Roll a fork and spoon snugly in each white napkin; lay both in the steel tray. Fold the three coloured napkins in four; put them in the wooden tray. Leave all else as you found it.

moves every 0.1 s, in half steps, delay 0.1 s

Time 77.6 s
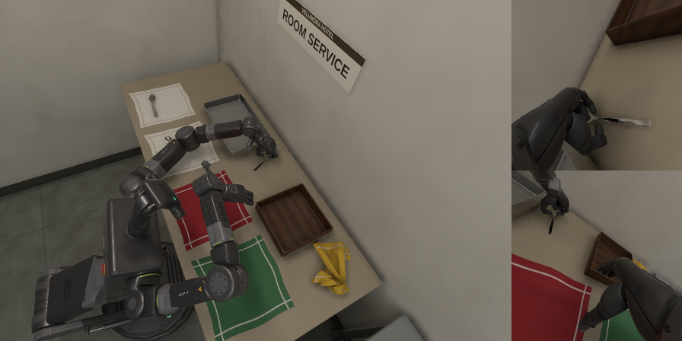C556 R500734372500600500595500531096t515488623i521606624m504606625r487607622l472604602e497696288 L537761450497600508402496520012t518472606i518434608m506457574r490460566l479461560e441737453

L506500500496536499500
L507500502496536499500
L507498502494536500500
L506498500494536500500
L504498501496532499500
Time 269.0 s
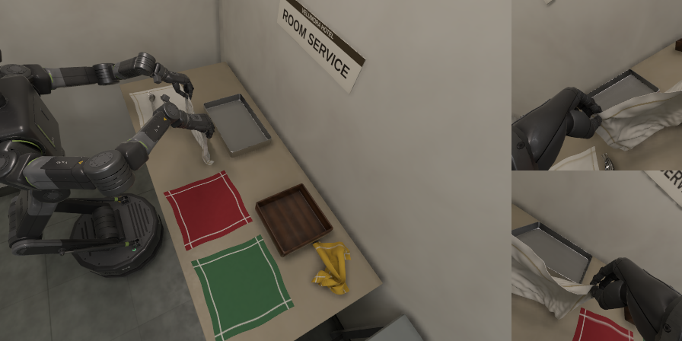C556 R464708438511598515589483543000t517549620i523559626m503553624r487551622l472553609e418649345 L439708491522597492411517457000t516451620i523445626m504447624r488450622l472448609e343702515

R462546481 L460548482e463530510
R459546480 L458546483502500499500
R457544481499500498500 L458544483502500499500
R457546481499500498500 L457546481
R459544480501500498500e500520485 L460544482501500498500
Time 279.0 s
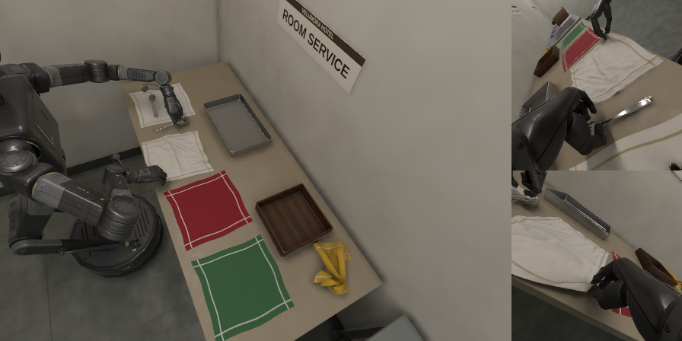C556 R412762412519596519587474542000t517549620i523559626m503553624r487551622l472553609e415689329 L414758502500600500456500590011t517471606i517434608m506456574r490460566l478461560e330703524

L498526501
L498530499
L498526499498498501500
L499520498
L498516501500500500500
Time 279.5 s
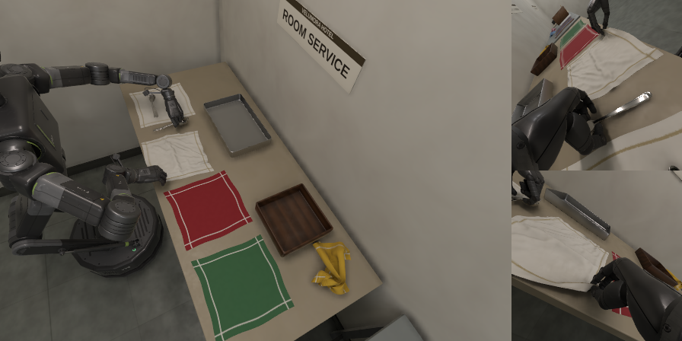C556 R412762412519596519587474542000t517549620i523559626m503553624r487551622l472553609e415689329 L413765502500600499456500590011t517471607i517434608m506456574r490460566l478461560e330706523

L500510500
L498506501
hold
L498500501
Lt500497500i500503500
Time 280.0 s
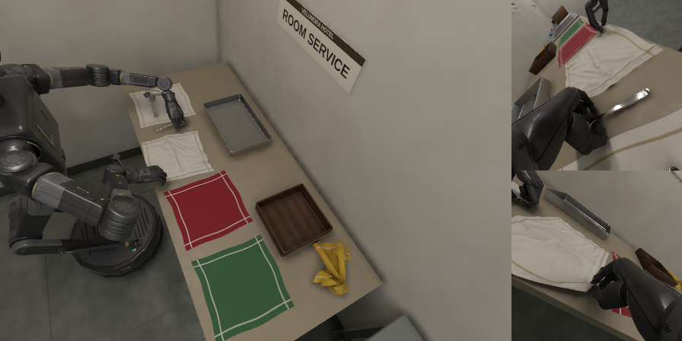C556 R412762412519596519587474542000t517549620i523559626m503553624r487551622l472553609e415689329 L413767502500600500456500590011t517471607i517434608m506456574r490460566l478461560e330707522

Lt500495500i500505500
hold
Li500505500
Li500505500
Lt500499500i500505500
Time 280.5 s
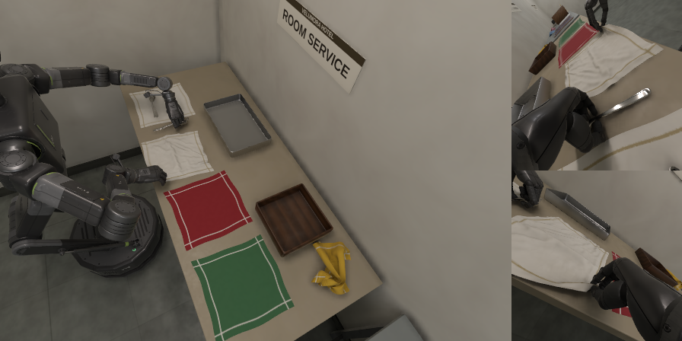C556 R412762412519596519587474542000t517549620i523559626m503553624r487551622l472553609e415689329 L413767502500600500456500590003t517466607i518440608m506456574r490460566l478461560e330707521

Lt500498500i500505500
Lt500497500i501505500
Lt500497500i501505500
Lt500497499
Lt500500498i500502498
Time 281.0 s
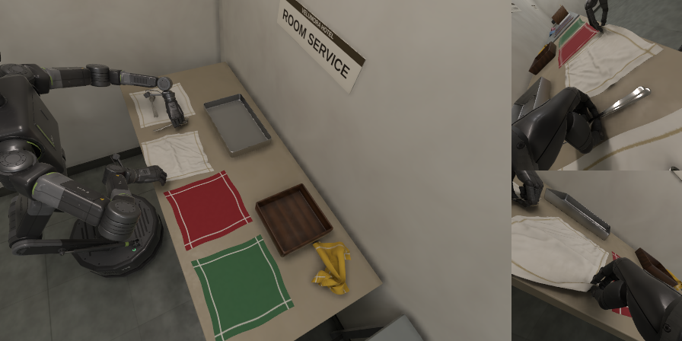C556 R412762412519596519587474542000t517549620i523559626m503553624r487551622l472553609e415689329 L413767502500600500456500590000t517464607i519446609m506457574r490460566l478461560e330707521

Lt501498498i501503497m500500497r500500497l501500498
hold
Lt501496498i501504498m500500497r500500497l501500497
Lm500500497r500500497
Li500503499m500500497r500500497l500500498
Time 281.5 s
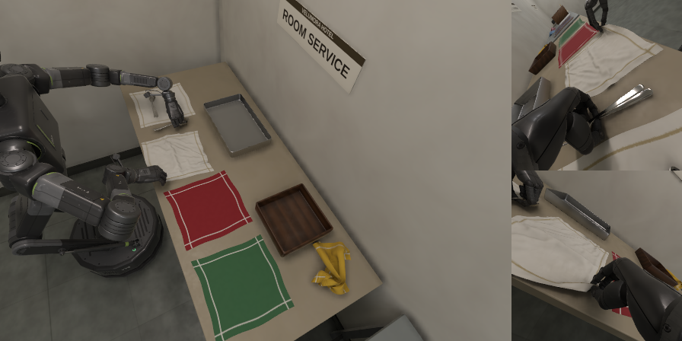C556 R412762412519596519587474542000t517549620i523559626m503553624r487551622l472553609e415689329 L413767502500600500456500590000t518464606i520448607m506456571r490460563l479461557e330707521

Lm500500497r500500497l500500498
Lm500500497r500500497l500500498
Li500503498m500500497r500499498l500499498
L498496499
L498492499t500497499m500499498r499499499l500499499
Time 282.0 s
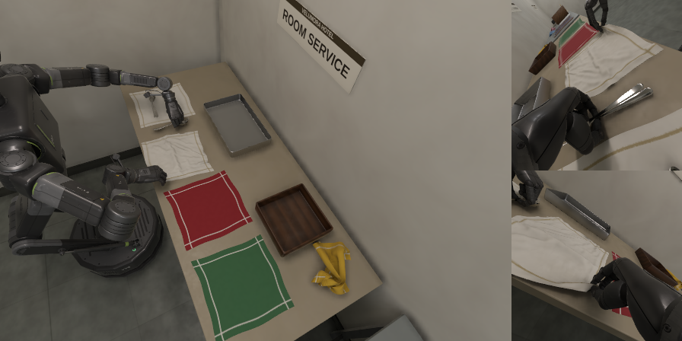C556 R412762412519596519587474542000t517549620i523559626m503553624r487551622l472553609e415689329 L413767502500600500456500590000t518463605i519448608m506456566r490459559l479460554e330707521

L499490498
L500486500
L498484501r500499499l500499499
L498482501
L498482499i501503499r500499499
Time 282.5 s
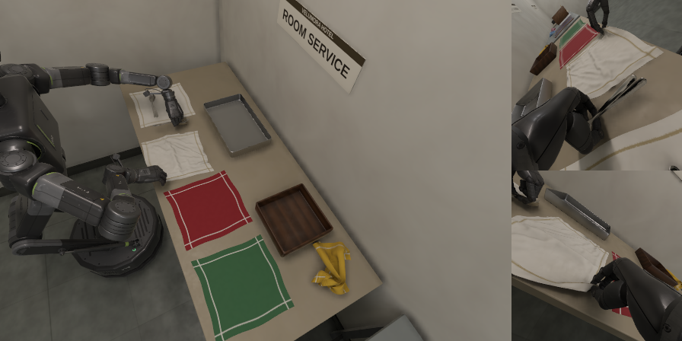C556 R412762412519596519587474542000t517549620i523559626m503553624r487551622l472553609e415689329 L413765502500600500456500590000t518462605i519449607m506455564r490458558l478459553e330707522

L498484499
L498488501t500498500i500503499
Lt500497500
hold
Li501503498
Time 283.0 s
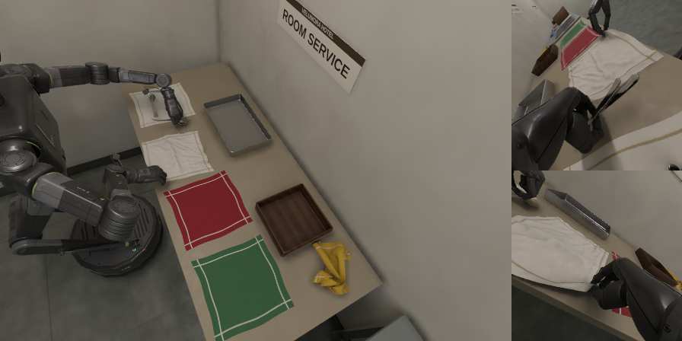C556 R412762412519596519587474542000t517549620i523559626m503553624r487551622l472553609e415689329 L413762502500600500456500590000t517461606i519450607m506455564r490458557l478458552e330706523

hold
hold
L499500498
L499506498
L499510498
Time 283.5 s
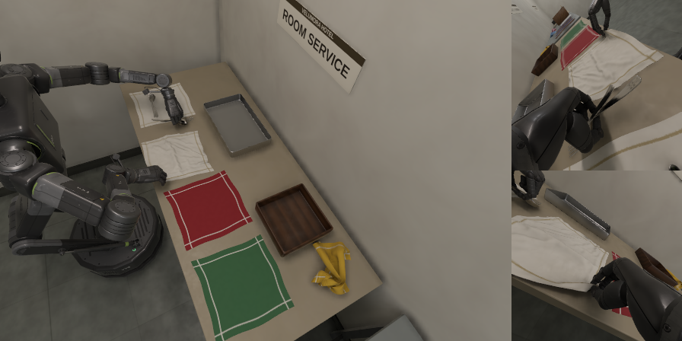C556 R412762412519596519587474542000t517549620i523559626m503553624r487551622l472553609e415689329 L414763502500600500456500590000t517461606i520450607m506455564r490458557l478458552e330706523

L498510499
L498510499
L498510501
L500508500
L500506500
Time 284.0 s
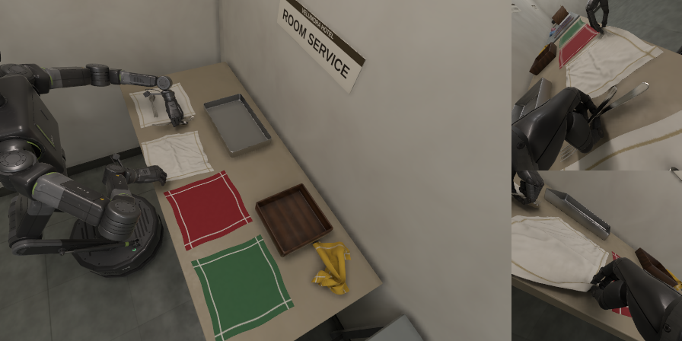C556 R412762412519596519587474542000t517549620i523559626m503553624r487551622l472553609e415689329 L413766502500600500456500590000t517461606i520450607m506455564r490458557l478458552e330707522

L499504498
L498502499t501497499
Lt501498499i500500499m500501502r500500502l501501501
Lt500501500i499496500m500500506r500503503l501502503
Lt500503501i499493501m500499507r500500505l501502506
